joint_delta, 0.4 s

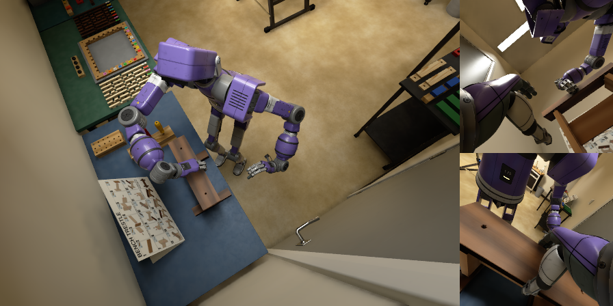R joints 108 7 -85 75 122 -88 -82, 405 92 1027, 0 0 -100, -87 50 0, 84, tips 15 -1 124, 20 97 125, 4 98 125, -12 98 122. L joints -21 35 9 88 10 86 28, 266 323 932, 87 -48 1, 3 4 -100, 87, tips 15 4 124, 21 -98 125, 4 -98 125, -12 -98 122. Torso joints 463. Base. Camera 578 470 2111, -29 -23 -93, -49 87 -6

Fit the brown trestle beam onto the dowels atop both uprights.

R492498496497492504496486t501538497i500478501m500489500r501494501 L501500500500500499500501t500500500m500500500r500500500 B500500500
